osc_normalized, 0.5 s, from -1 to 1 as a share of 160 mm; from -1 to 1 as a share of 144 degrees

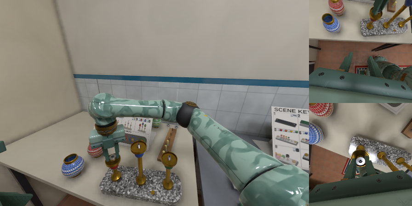R 548 -103 148, 1 0 -100, -24 -97 0, 26. L 483 97 180, 23 -45 -86, -89 -46 0, 45. Base. Head -36 20. Camera 201 -55 482, 76 -55 -34, -59 -81 0

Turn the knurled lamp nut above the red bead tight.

[0.001, -0.001, -0.002, 0.000, -0.001, -0.420, 1.00, 0.000, 0.000, 0.000, 0.000, 0.000, 0.000, 0.18, 0.000, 0.000, 0.000, 0.000, 0.000]
